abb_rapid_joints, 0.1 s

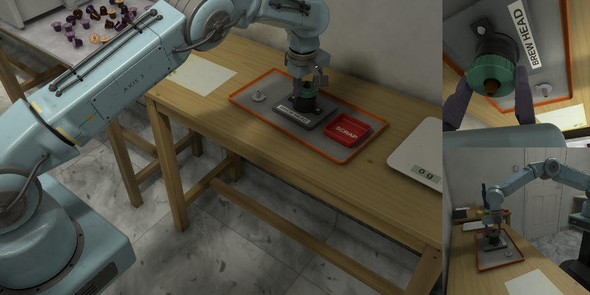R joints 12 66 9 53 -28 72 -98, 738 -101 81, -1 1 -100, -96 28 1, 53. Torso joints 481. Base. Camera -9 -534 698, 53 50 -68, 65 -76 -6
MoveAbsJ [12.0,66.4,8.6,53.2,-28.4,72.5,-98.4], vmax, fine, tool0;
g_MoveTo 52.8;
Set_torso [480.6];
Set_base [0.0,0.0,0.0];

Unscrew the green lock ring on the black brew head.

MoveAbsJ [15.0,66.3,13.5,54.2,-33.6,71.6,-121.8], vmax, fine, tool0;
g_MoveTo 43.0;
Set_base [0.0,0.1,0.0];
